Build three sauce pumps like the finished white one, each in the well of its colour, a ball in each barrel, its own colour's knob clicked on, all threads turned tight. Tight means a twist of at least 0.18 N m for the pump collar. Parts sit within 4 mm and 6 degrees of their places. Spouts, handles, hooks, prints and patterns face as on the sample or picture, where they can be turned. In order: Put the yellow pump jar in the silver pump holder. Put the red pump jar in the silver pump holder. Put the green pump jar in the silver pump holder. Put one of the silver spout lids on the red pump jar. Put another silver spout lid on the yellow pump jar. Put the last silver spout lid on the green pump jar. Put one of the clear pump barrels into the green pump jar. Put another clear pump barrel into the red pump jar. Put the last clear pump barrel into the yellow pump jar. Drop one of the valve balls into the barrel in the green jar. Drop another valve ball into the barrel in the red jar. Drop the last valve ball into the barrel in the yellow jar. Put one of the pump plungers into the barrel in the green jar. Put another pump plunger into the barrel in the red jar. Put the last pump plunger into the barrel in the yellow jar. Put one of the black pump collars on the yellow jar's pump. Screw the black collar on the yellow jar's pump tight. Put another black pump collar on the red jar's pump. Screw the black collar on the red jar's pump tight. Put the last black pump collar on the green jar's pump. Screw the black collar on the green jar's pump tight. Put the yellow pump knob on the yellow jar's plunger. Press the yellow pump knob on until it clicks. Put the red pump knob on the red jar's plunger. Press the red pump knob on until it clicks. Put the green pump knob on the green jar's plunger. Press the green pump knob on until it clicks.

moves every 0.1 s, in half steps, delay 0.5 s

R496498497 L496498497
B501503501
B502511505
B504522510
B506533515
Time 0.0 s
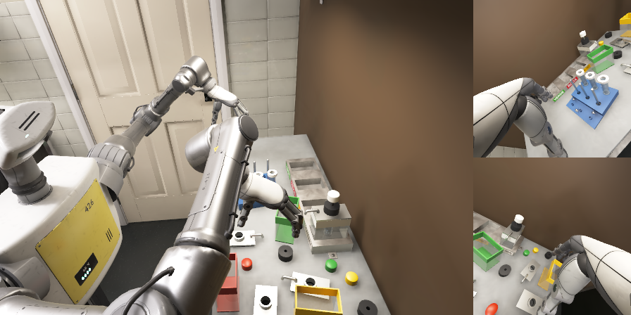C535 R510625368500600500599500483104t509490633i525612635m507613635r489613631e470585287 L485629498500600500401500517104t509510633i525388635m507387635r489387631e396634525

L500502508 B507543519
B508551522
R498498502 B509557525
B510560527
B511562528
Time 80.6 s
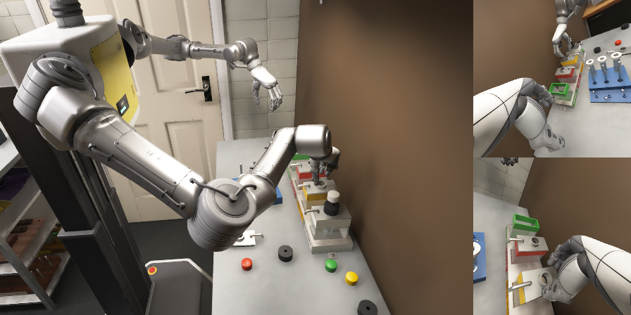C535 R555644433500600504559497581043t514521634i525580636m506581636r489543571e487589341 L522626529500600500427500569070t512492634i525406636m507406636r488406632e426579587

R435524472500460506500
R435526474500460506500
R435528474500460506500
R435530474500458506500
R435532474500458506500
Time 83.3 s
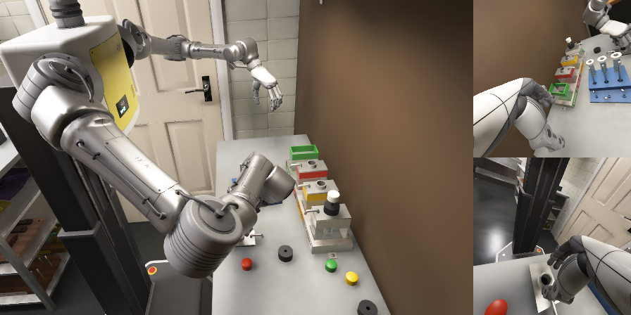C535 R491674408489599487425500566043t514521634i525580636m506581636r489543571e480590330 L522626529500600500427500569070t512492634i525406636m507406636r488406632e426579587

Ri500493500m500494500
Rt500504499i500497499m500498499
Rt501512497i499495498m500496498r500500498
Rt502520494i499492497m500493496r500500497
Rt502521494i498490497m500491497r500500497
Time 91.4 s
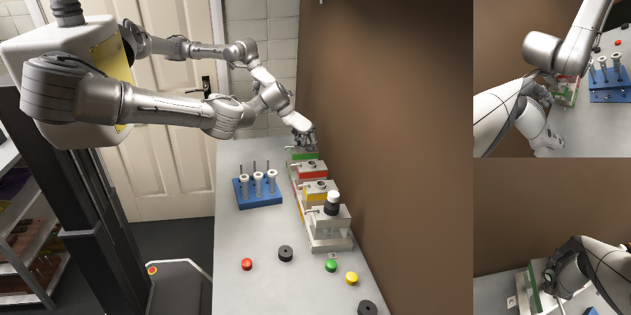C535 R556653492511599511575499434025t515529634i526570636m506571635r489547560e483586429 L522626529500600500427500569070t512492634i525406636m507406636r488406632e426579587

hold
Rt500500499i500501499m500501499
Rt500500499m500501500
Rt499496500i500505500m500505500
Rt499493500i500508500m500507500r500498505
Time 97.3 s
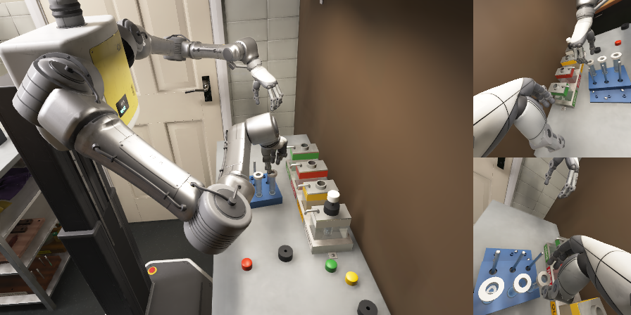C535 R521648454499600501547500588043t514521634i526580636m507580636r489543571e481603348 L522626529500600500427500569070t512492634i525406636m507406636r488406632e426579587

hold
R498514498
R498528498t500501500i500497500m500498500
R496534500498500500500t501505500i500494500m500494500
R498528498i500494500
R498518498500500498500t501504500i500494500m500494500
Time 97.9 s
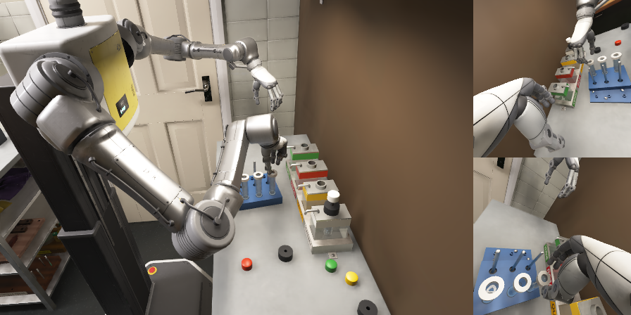C535 R522648454500600500547500588043t514521634i526580636m507580636r489543571e475611351 L522626529500600500427500569070t512492634i525406636m507406636r488406632e426579587

R498506498t501503500i500494500m500494500
Rt501503501i500494500m500494500
Rt500499500i500493499m500494499
Rt500504499i499497499m500498499
Rt501512497i499496498m500497498r500500498
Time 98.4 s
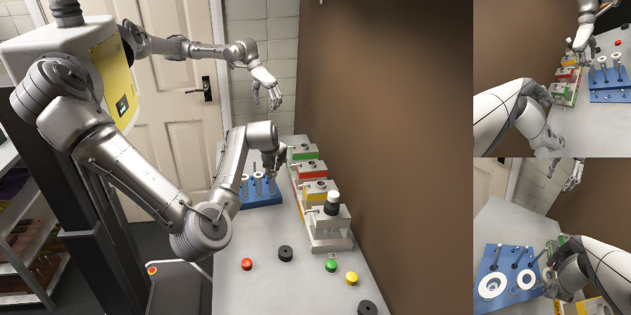C535 R522655454500600499547501588033t514525634i526574636m507575636r489543571e473613352 L522626529500600500427500569070t512492634i525406636m507406636r488406632e426579587

Rt502520495i499495498m500495497r500500497
Rt501514497i499495499m500495498r500500497
R498494498t501511498r500500497
R498470498t501511498r500500497
R498444500500502500500t501511498i499494498r500500497
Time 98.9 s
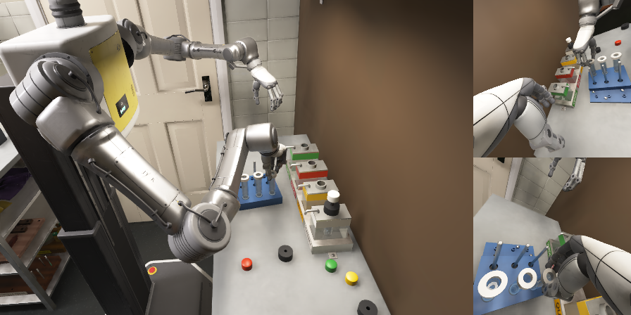C535 R522655454500600500547500588028t514525634i526568635m507569635r489543571e473614352 L522626529500600500427500569070t512492634i525406636m507406636r488406632e426579587

R506424508506508496500t501511497r500500497
R515418520512518494500t501511497r500501497
R527424535514524490500t501511497r500501497
R536432549516528489500t501512498m499494498
R544442557516528487500t501514497i499493498m499493497r500501498
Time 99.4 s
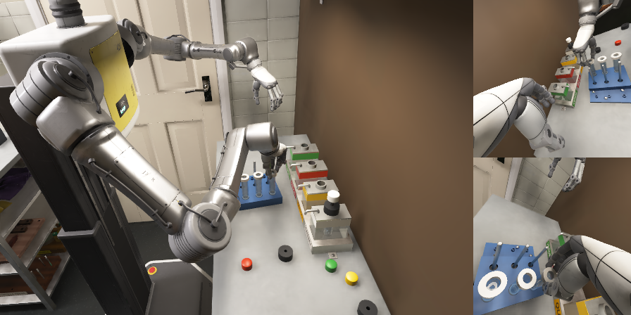C535 R522652454501600500547500588026t515527634i526569636m507570635r489543566e475612352 L522626529500600500427500569070t512492634i525406636m507406636r488406632e426579587

R546448561516530485500t501516496m499492497
R548454562515530482500t501516496i498492498m500492497r500501499
R548456562515530482500t501516496r500502499
R548460564513528482500t501516496e518488573
R544468561513528482500t501516496e520482565
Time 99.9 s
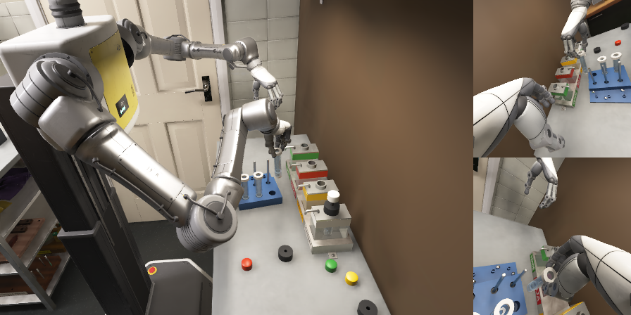C535 R529633463508599510562487577026t515527634i526569635m507570635r489544562e477613362 L522626529500600500427500569070t512492634i525406636m507406636r488406632e426579587

R535488545508520484500t501516496e508490552
R519506529506512490500t501516496e495504538
R508510510502506494500t500516496
Rt500513497i499493498m500494498
Rt500511497i500494498m500495498
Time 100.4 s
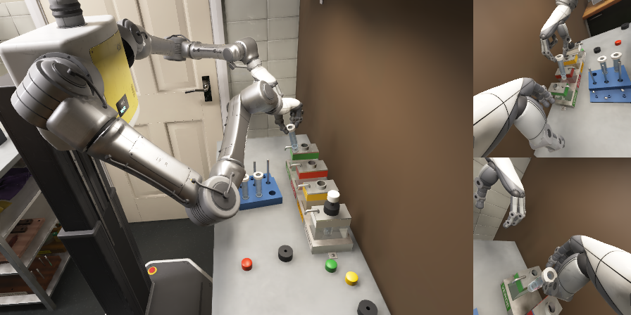C535 R542622480525595518577470557026t515528634i525569635m507570635r489547560e480612381 L522626529500600500427500569070t512492634i525406636m507406636r488406632e426579587

Rt500511497
R498500498502500500500t500511497
R500506500t500511498i499495499
R500512502504500502500t500511498
R498512502t500511498
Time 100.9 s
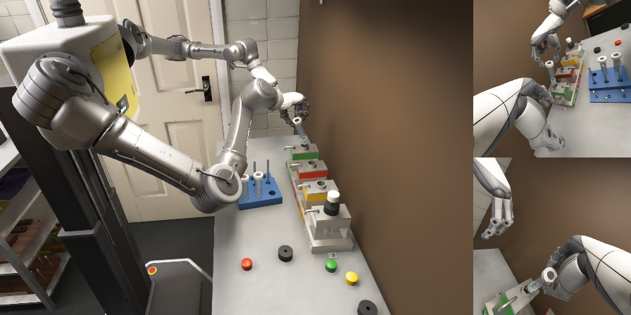C535 R547623486532593518579463549026t515528634i526569635m507570635r489547560e479613385 L522626529500600500427500569070t512492634i525406636m507406636r488406632e426579587

R498510500t500512498
R502506500498500502500t500512497
R504504500496500504500t500511497
R510498506494500510500t500511497
R516496508489500518500t499511497
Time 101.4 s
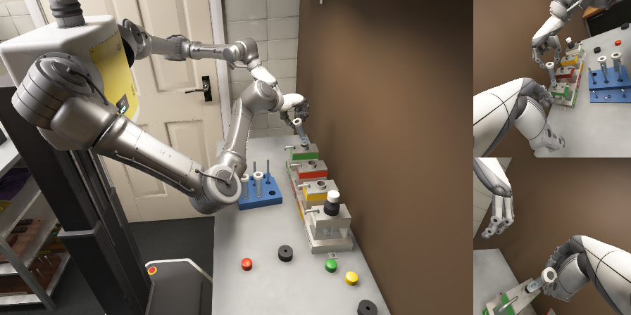C535 R547625486531593520579463548026t515527634i526569635m507570635r489547560e478614386 L522626529500600500427500569070t512492634i525406636m507406636r488406632e426579587

R518494511489500520500t500512497
R516496508489500520500t500514497i498493498m500493498
R516498508489500518500t500516497i498492498
R516498508490500516500t500516496m500492498
R510498504494500510500t500516496
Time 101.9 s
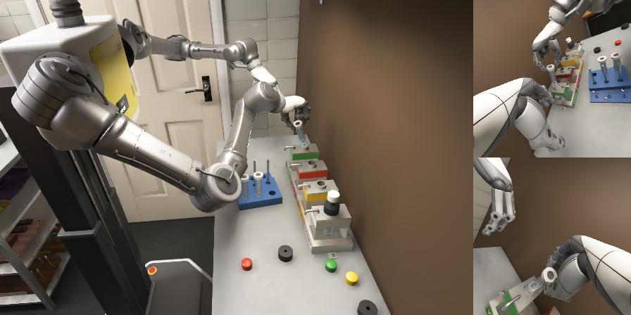C535 R549626487526595517581469550026t515527634i526569636m507570635r489547560e481611389 L522626529500600500427500569070t512492634i525406636m507406636r488406632e426579587

Rt500516495
Rt499513497i499493498m499493498
Rt499511497i499494498m500494498
Rt499511497
Rt499511497
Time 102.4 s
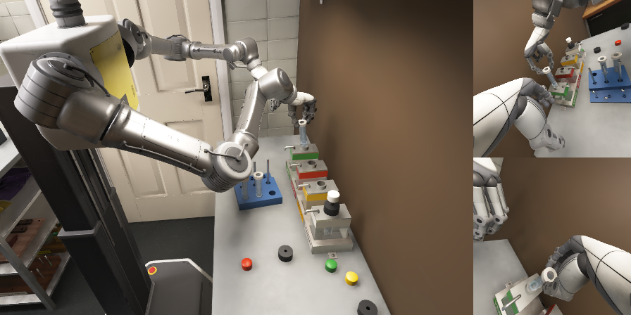C535 R553627490510599507585487552026t515528634i526569636m507570636r489547560e487602396 L522626529500600500427500569070t512492634i525406636m507406636r488406632e426579587

R506502502496500506500t499511498m500495498
R518512511490500516500t499512498i499495499
R522530513489500518500t499513497
R514552510494500512500t500515496i499494498m499494497
R504572502498500506500t500516496i499492498m499493497
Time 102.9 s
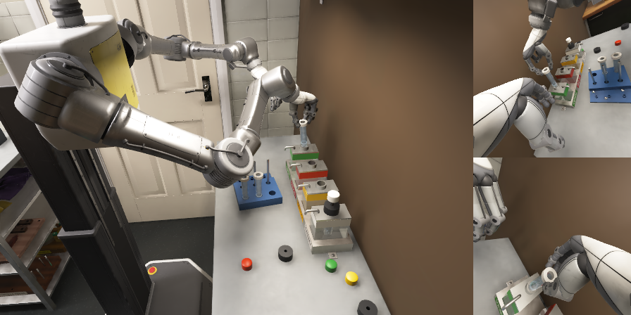C535 R553627490510599507585488552026t515527634i526569635m507570636r489547560e487602396 L522626529500600500427500569070t512492634i525406636m507406636r488406632e426579587

R498582496t500516496m499492497e486516512
R498574494500500498500t499516496e490512506
R498558496t499516495i498492497e498502502
R496538498t499516495e504496502
R498516498t499516496
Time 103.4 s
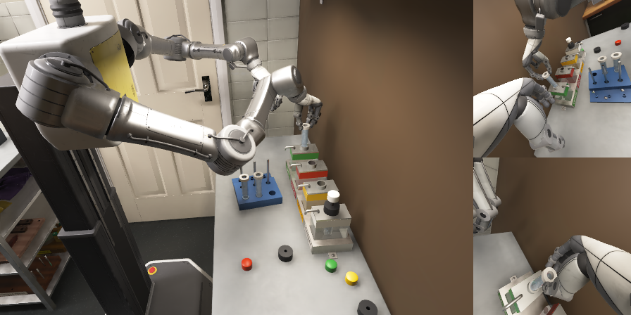C535 R557635493499600501585501552026t515528634i526569636m507570635r489547560e488598404 L522626530500600500427500569070t512492634i525406636m507406636r488406632e426579587

Rt499516496
Rt499515496
Rt499516496
Rt499516496
Rt499512497i499494498m500494498
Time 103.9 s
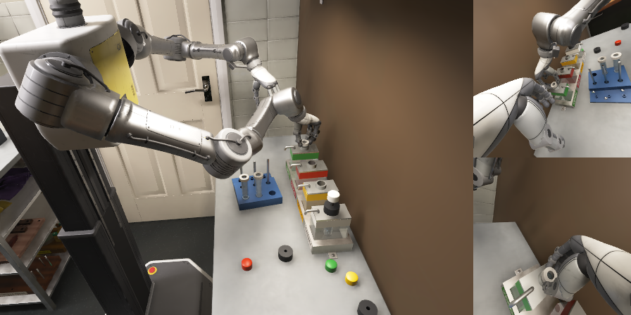C535 R557651492499600500585501552025t515528634i526569635m506570635r489547560e487600404 L522626529500600500427500569070t512492634i525406636m507406636r488406632e426579587

Rt500504499i500498499m500498499
R498498498500498500500t500499500i500501500m500501500
hold
Ri500501500m500501500
Rt500499500i500501500m500501500
Rt500497500i500503500m500503500
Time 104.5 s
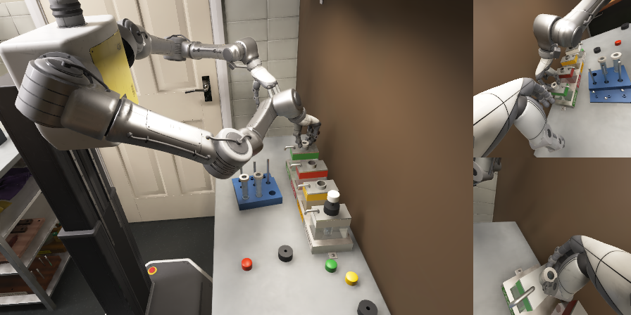C535 R557651492499600500585500552026t515528634i526569635m506570635r489547560e487600404 L522626529500600500427500569070t512492634i525406636m507406636r488406632e426579587

Rt499493500i500508500m500508500r500498503
Rt499495500r500497507
Rt500498500r500497507
R496492496m501501500r500499506
R494472494i499501500r500500504
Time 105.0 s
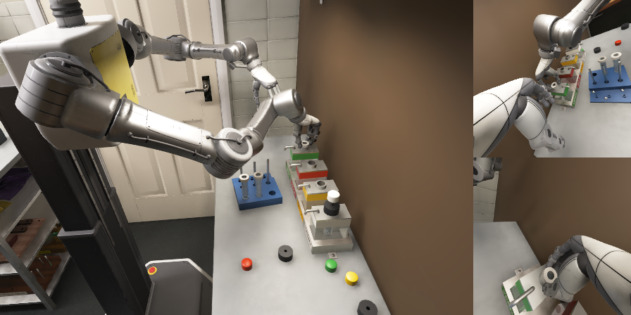C535 R557651492499600500585501553030t514526634i526571635m506572635r489547560e487600404 L522626529500600500427500569070t512492634i525406636m507406636r488406632e426579587

R486454490500496500500r500500503
R465450473500488500500
R442460450500480500500r500500501
R424476432500476500500
R416488425500474500500e489526400
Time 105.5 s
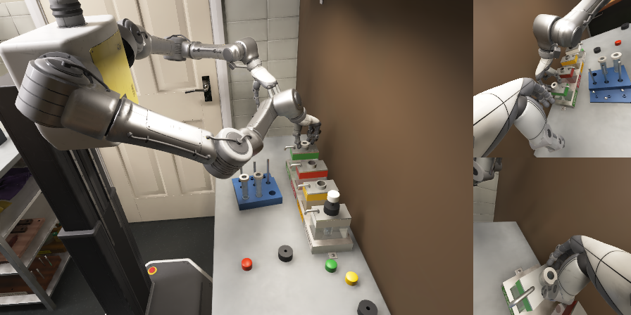C535 R557650492499600500585501553042t514521634i526579635m507580635r489544568e487600403 L522626529500600500427500569070t512492634i525406636m507406636r488406632e426579587

R410500425500474502500e485524399
R410506425500474502500
R412512425498472502500
R412512425498472502500
R410516425500472502500
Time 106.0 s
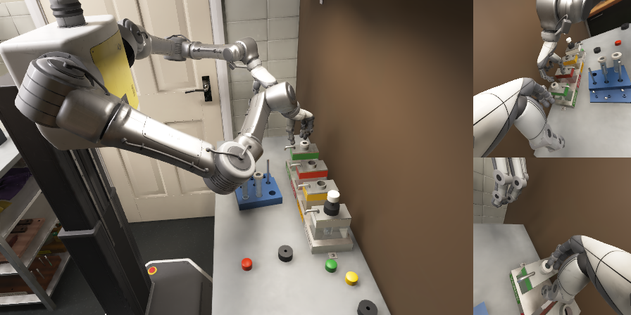C535 R544641482500600500577499564042t514521634i525580635m507580635r489544571e487605383 L522626529500600500427500569070t512492634i525406636m507406636r488406632e426579587

R414520427500474502500
R430524440500478502500
R447526456500484502500
R471518477
R488508492498496502500
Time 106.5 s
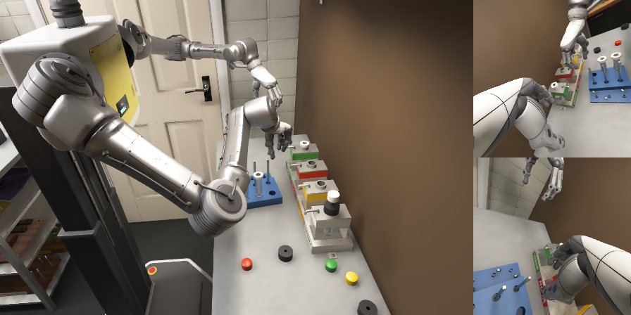C535 R522643463501600500560499580042t514521634i525580635m507580635r489544571e479610357 L522626529500600500427500569070t512492634i525406636m507406636r488406632e426579587

hold
hold
R498512498
R498526496t500501500i500499500m500498500
R498534496t501504500i500496500m500495500
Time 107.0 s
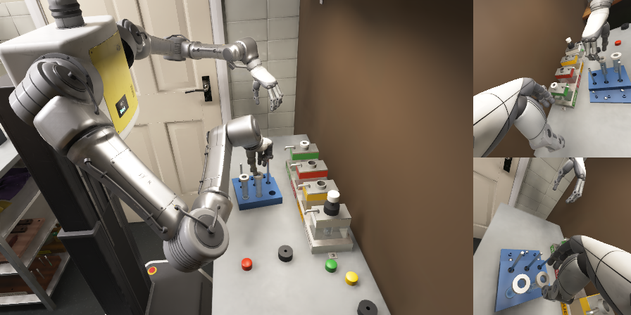C535 R509648452501600501548499588042t514521634i525580635m507580635r489544571e472612346 L522626529500600500427500569070t512492634i525406636m507406636r488406632e426579587

R498530498m500495500
R498518500t501504500i500496500m500495500
Rt500503500i500496500m500495500
Rt500503500i500496500m500495500
Rt500503500i500496500m500495500
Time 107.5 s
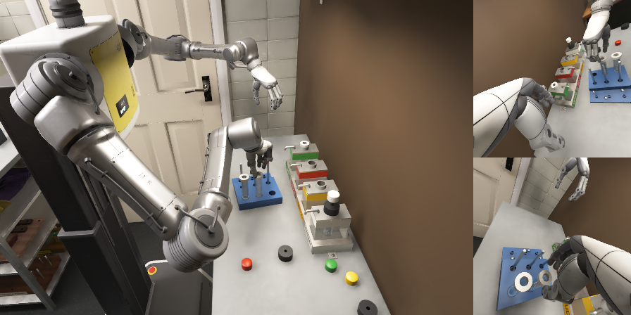C535 R509652452500600500547500588041t514522634i525579635m507579635r489544571e471613346 L522626529500600500427500569070t512492634i525406636m507406636r488406632e426579587

Rt500500501i500496500m500497499
Rt500499500i500496500m500500499
Rt500499500i500495500
Rt501505499i500499500m500498500
R498494498t501513498i500497499m499495499r500500498
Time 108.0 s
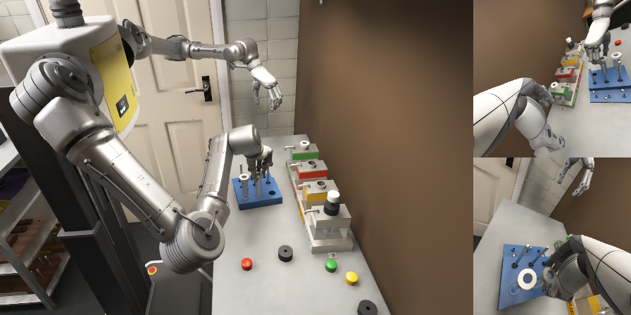C535 R509655452500600500547500588029t515526634i525572635m507571636r489544571e470614347 L522626529500600500427500569070t512492634i525406636m507406636r488406632e426579587

R498470496t502519496i499495498m499492498r500500497
R498440496502502500500t502519495i499492497m499492497r500500497
R502412498506504496500t501511497i499493498m500494498r500500497
R510398498512506492500t500511498r500500497
R524396497516508490500t500511498r500500497
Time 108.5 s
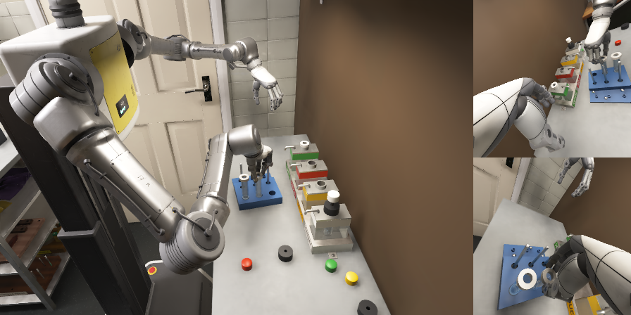C535 R509655452500600500547500588028t514526634i526569636m507569635r489544571e470614347 L522626529500600500427500569070t512492634i525406636m507406636r488406632e426579587

R542404495516508490500t501514497i499492498m500493498r500501497
R564422498516510490500t501516496m500493497r500501497e524470495
R582440501518510489500t501517496i498491498r500501497
R594460499518510487500t501517495i498491497
R600476499518510487500t501517495m500493497r500501498
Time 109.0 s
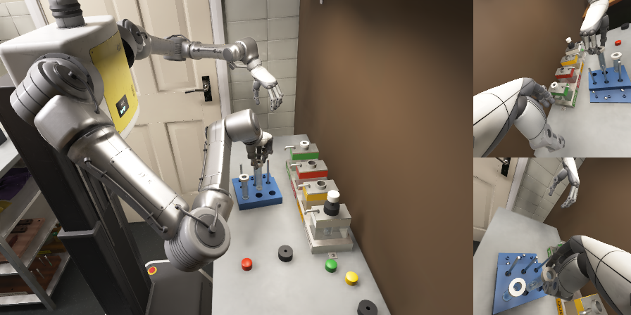C535 R511637452504600506550493586025t515528634i526570635m506568635r489544566e474609344 L522626529500600500427500569070t512492634i525406636m507406636r488406632e426579587

R602488499516510487500t501517495
R594498499516508487500t501517496r499501499
R570510498512506488500t501517496
R540520497508506492500t501517496
R516516498t501517496
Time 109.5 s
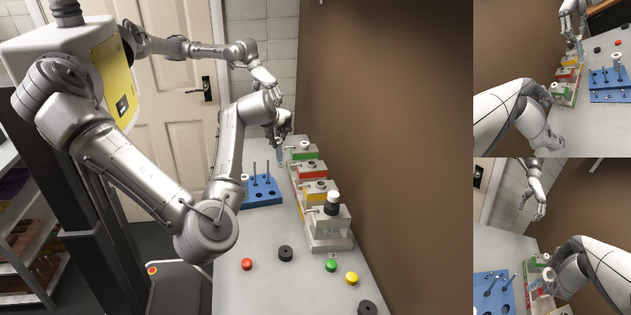C535 R531620453514597520556476580025t515528634i525569635m507568635r489545561e479604345 L522626529500600500427500569070t512492634i525406636m507406636r488406632e426579587

Rt500514497i499493498m500494498
Rt500511497i499494498m500495498
Rt500512497
R498500498t500512497
R500506498t500512497
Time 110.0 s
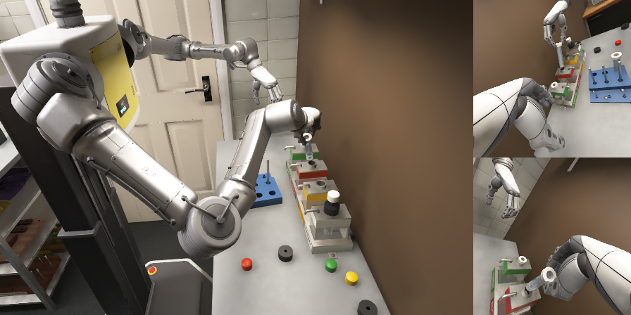C535 R550622454523593529558463573025t515528634i525569635m507568635r488546560e478606348 L522626529500600500427500569070t512492634i525406636m507406636r488406632e426579587

R502512498498500502500t500512497
R500514498t500512497
R500510500t500512497
R500508502498500500500t500512497
R502504504496500502500t500512498
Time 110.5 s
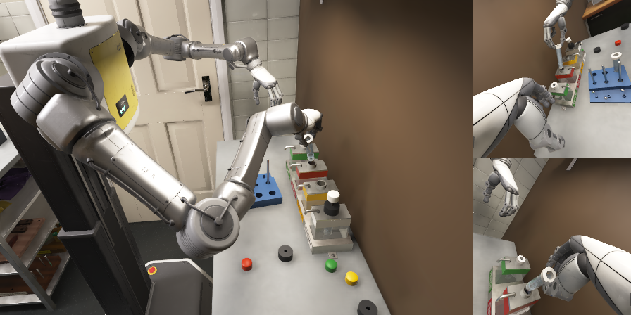C535 R550623454523593529558463573025t515528634i525569635m507568635r488546560e478606349 L522626529500600500427500569070t512492634i525406636m507406636r488406632e426579587

R506500510490500508500t500512498
R512496514484500511500t500512497i499494499
R511494516482500513500t500513497
R512496514484500513500t500515496i499493498m500494497
R510498514484500513500t500516496i499492497m499493497
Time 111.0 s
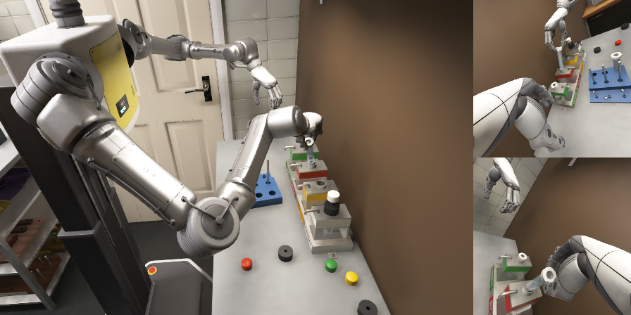C535 R551626454522594527558465574025t515528634i525569635m507568635r488546560e479606350 L522626529500600500427500569070t512492634i525406636m507406636r488406632e426579587

R510500514486500512500t500517495i499491497m499492497
R506498510490500508500t500517496
R502498502t500517496
Rt499511497i499494498m500495498
Rt499511497
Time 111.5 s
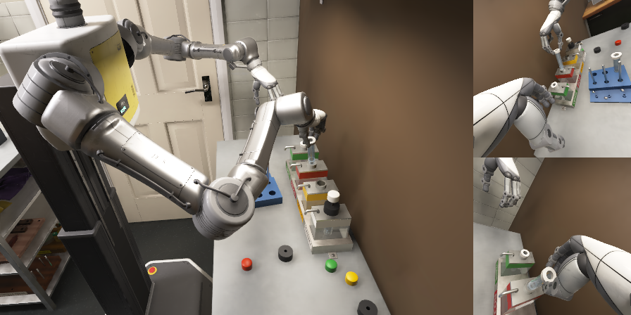C535 R554626458512598514561482577025t515528634i526569635m507568635r488546560e489597358 L522626529500600500427500569070t512492634i525406636m507406636r488406632e426579587

R498500500500500500500t499512497
R508508510492500508500t499512497i499494499
R515520520484500513500t499512497
R513542518484500511500t499513497
R506564510492500506500t499515497i498493498m500494498
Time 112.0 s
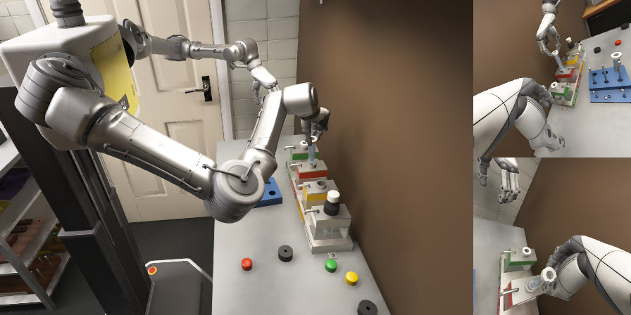C535 R555627460507599508562489578025t515528634i526569635m506568635r488546560e491594361 L522626529500600500427500569070t512492634i525406636m507406636r488406632e426579587

R500578500498500502500t500516496i498492498
R496580496t500517495m500493497
R496568496t499517495i499491497
R496550498t499516496
R498526498t499516496
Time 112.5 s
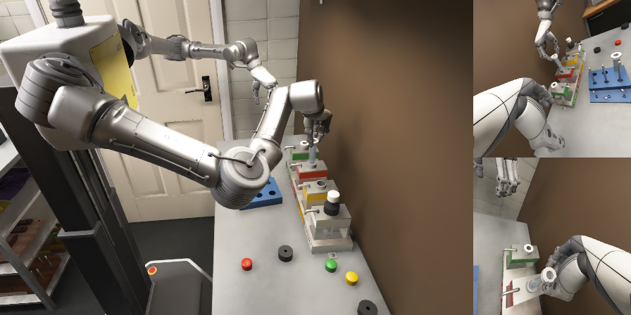C535 R558633463500600499562501579025t515528634i526569635m506568635r488546560e494592370 L522626530500600500427500569070t512492634i525406636m507406636r488406632e426579587

Rt499511497i499494498m500495498
Rt499513497m500496499
Rt499515496i499493498
Rt499512497i499495499
Rt500504500i500498500m500499500
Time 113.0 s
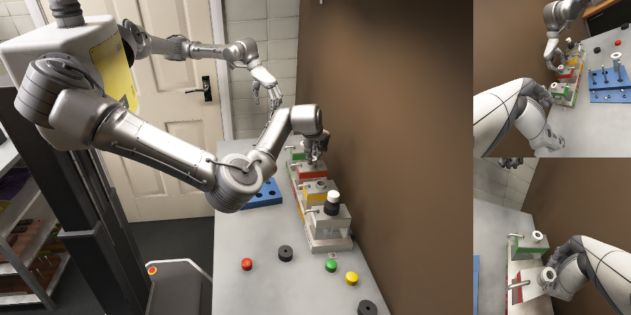C535 R558651463499600498562502579024t515528634i525569635m507568634r488546560e491599372 L522626529500600500427500569070t512492634i525406636m507406636r488406632e426579587

Rt500499500i500501500m500500499
Rm500501500
R498500498500498500500t500499499
Ri500501500m500502501
Rt500498500i500503500m500504501
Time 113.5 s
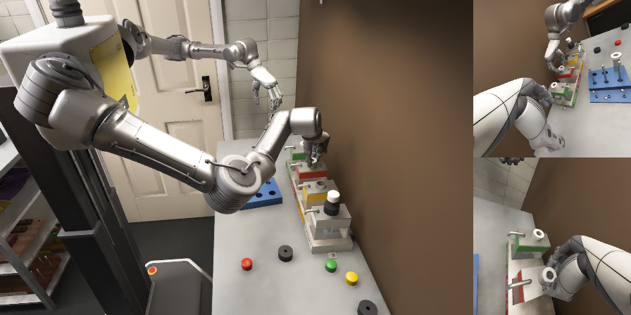C535 R558651463499600499562501579025t515527634i525569635m507568634r488546560e490599372 L522626529500600500427500569070t512492634i525406636m507406636r488406632e426579587

Rt499494500i500508500m500512501r500499503
Rt499496500m500514502r500499506
Rt500498500i500505500
R496490498t500501500i500503500m500502501r501499506
R492470498r501499505e510484496
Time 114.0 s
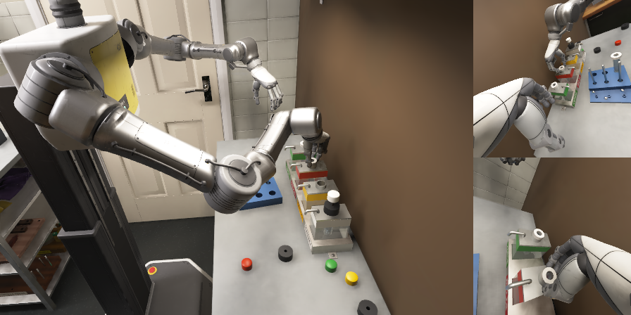C535 R558651463500600499561501579029t514524634i526571635m507568633r488546560e491599372 L522626529500600500427500569070t512492634i525406636m507406636r488406632e426579587

R484452496r501498504
R454452489
R423466482
R401484475r500500501
R393496475
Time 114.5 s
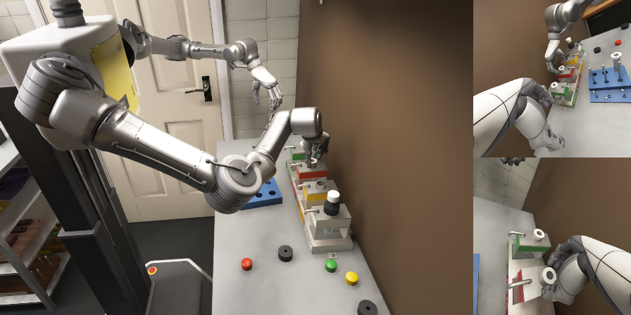C535 R557649463499600499561501579043t514521634i526580635m507580635r489544569e491598371 L522626529500600500427500569070t512492634i525406636m507406636r488406632e426579587

R389508475502500500500
R389514477
R387518476
R389518475e453536463
R389518475500500502500e451534466
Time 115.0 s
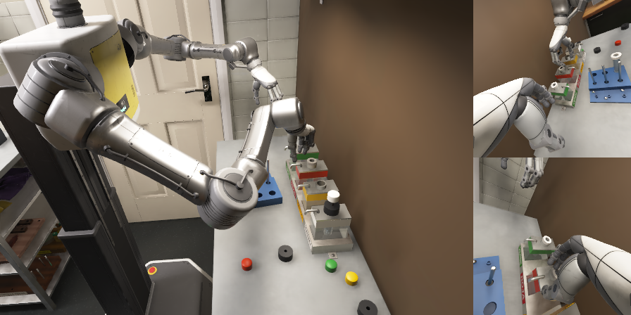C535 R539642459500600499561501579042t514521634i526580635m507580635r490543571e486602360 L522626529500600500427500569070t512492634i525406636m507406636r488406632e426579587

R393516475e449534470
R407514479e453530479
R430512484e464522485
R462508491e482510493
R486502496e496502498
